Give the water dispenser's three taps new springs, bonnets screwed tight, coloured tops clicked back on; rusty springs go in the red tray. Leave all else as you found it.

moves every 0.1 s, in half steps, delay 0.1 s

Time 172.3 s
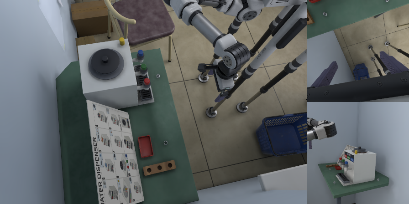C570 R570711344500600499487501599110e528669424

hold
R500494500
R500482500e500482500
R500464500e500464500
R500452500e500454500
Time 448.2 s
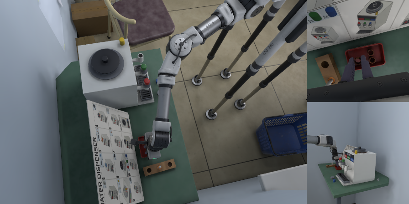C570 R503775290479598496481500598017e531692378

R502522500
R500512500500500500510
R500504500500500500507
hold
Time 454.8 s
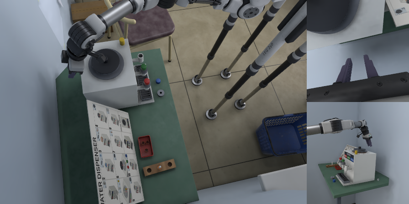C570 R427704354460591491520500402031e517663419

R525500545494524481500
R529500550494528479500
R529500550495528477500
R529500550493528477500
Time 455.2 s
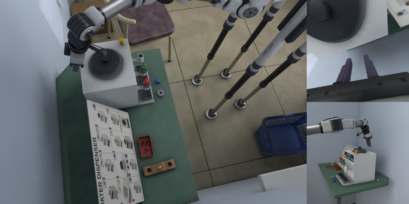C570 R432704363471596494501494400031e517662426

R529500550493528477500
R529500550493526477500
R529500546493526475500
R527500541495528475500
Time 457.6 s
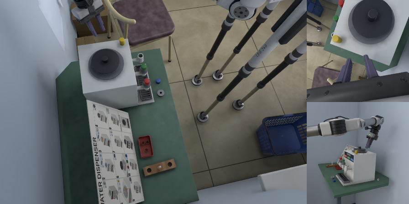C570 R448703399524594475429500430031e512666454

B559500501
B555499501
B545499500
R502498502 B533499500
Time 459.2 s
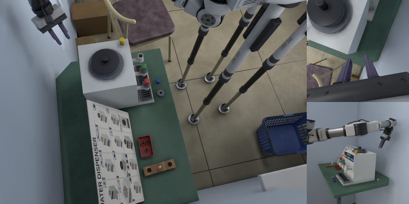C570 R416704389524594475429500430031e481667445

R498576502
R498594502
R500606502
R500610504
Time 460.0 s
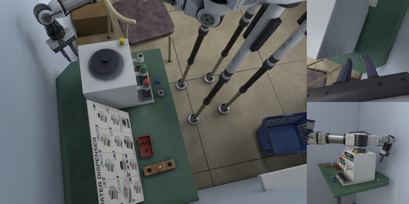C570 R415741390524594475428500430031e481685449

R498606502
R498598502
R500578504
R500552502
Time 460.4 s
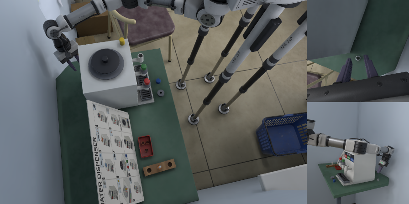C570 R415764391524594475428500430031e481696446

R500526500
R500508500
hold
hold
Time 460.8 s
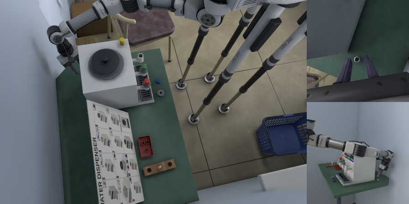C570 R415771391524594475428500430031e481700445

R502516504
R503532506500502500500
R504538504
R502534502
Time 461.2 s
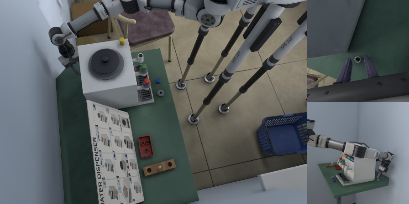C570 R415776392524594475428500431031e482702445

R500524500
R500512500
hold
hold
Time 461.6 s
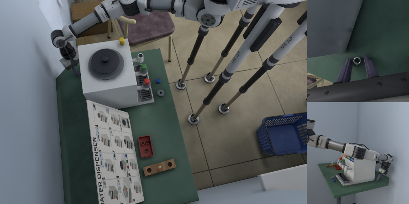C570 R415779392524594475428500431031e482704444

R500500500500500500478
hold
hold
hold
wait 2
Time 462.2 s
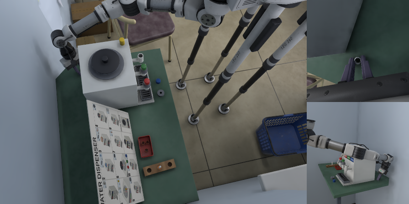C570 R415779392524594475428500431017e482704444

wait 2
R500478502
R500452502
R500426500
R500410498
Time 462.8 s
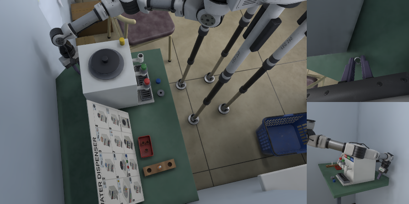C570 R415773392524594475428500431016e482700447

R500402500
R500400500
R500400500
R500398500500500500500
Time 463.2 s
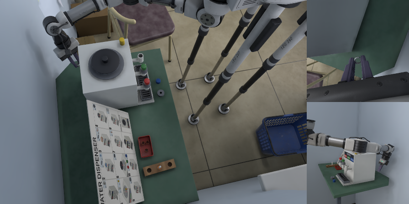C570 R415752392523594475428500431016e481689450

R500400500
R500400500
R500400500
R500398500
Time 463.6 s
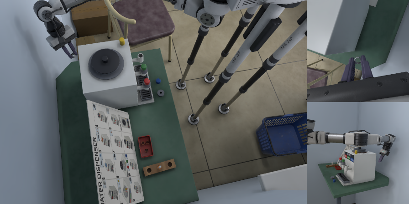C570 R415731392523594475427500431016e481678450

R500398498
R503402494
R510428485500498500500
R515456476500494500500
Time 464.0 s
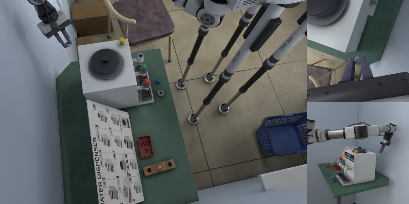C570 R416710391523594475428500431016e481668448

R515480476500482500500
R514490480500470500500
R519496476500464498500
R524496469500464498500e495486471
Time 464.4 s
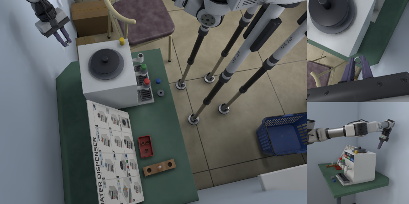C570 R419705386527594479439500421016e480667443

R526498463500464500500e495484473
R527496459500464500500e497484471
R529498457500462500500e497482470
R529498457500462500500e498482468
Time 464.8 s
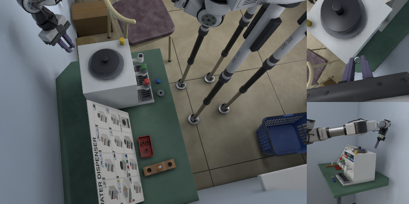C570 R425705378532594487463500407016e479663437

R529498459500462500500
R527496459498462500500e496486465
R527496457500462500500e500480464
R527496457500462500500e500484464
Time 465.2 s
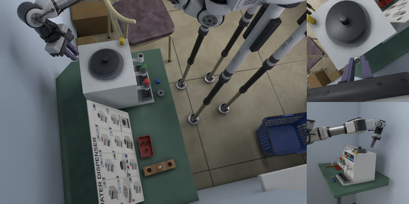C570 R430704370534594495487500401016e479661432

R529498457500462500500
R527498459500462500500
R527498457500462500500
R527496457500462500500
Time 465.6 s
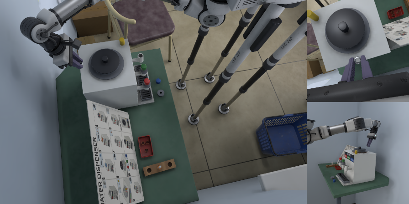C570 R437704360533594506518500402016e478658422

R527496457500462500500
R527496457500462500500e505488460
R527498457500462500500e509478459
R525498459500462500500e507484459
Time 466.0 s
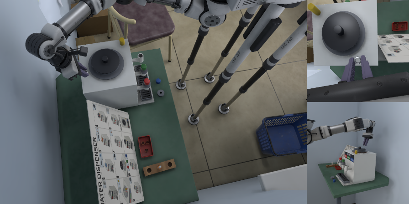C570 R442703352531594515542500409016e479657416

R525496459498462500500e504492462
R525498457498462498500
R525498457500462500500
R525498457500462500500
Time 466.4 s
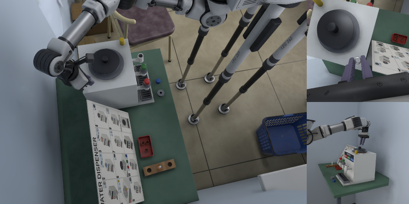C570 R448703342525594523568500427016e480655405

R525496457500462500500
R525496457500462500500
R525498455500462500500
R525498455500460500500
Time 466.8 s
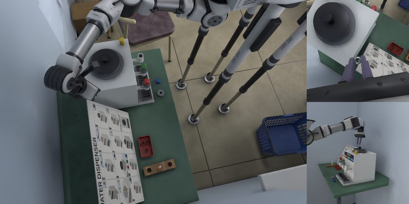C570 R453702334518594529584500446016e482655398

R525498455500462500500
R525496457500462500500
R523496456500462500500
R523498454498462500500
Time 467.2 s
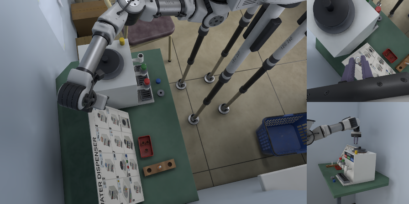C570 R459701323508594534597500476016e485654388

R526498453498462500500
R525498455500462500500
R523496454500462500500
R523496454500462500500
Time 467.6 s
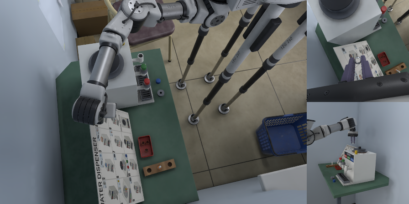C570 R464701314500594534600500500016e487654382

R524498452500462500500
R526498453500462500500
R526498453500462500500
R525498455498462500500
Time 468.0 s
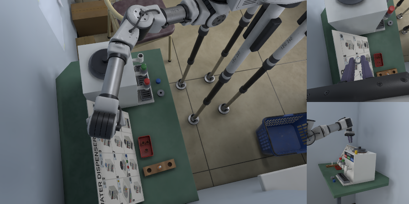C570 R469700304490594533596500528016e491654374

R521498460498466500500
R518498464500470500500
R516498468500474500500
R515500472500478500500
